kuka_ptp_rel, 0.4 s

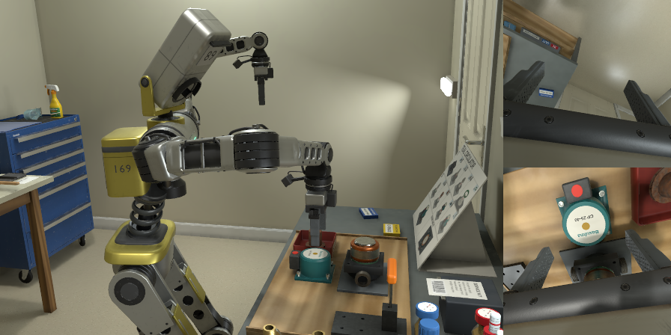R joints 103 39 -111 104 -83 76 -102, 437 -158 128, 0 0 -100, 28 96 0, 100. L joints 12 132 -1 93 132 -99 2, 311 448 404, 0 0 -100, 0 100 0, 110. Torso joints 401. Base. Camera 288 -1325 615, -1 97 -25, 100 0 -4

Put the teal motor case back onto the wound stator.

R: PTP_REL {A1 -1.98, A2 -0.46, A3 -2.74, A4 0.99, A5 -2.73, A6 -3.74, A7 1.71}
L: PTP_REL {A1 0.19, A2 -0.04, A3 -0.10, A4 0.14, A5 -0.04, A6 0.01, A7 0.04}
